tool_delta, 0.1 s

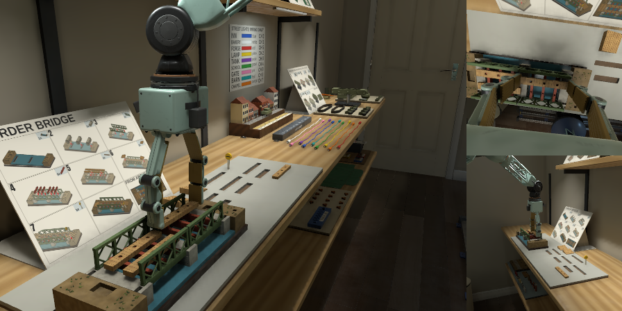R -114 323 714, -2 100 -4, 45 4 89, 128. Camera 430, 0 29 96, 100 0 0

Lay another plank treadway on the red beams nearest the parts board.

R500500505500500500497
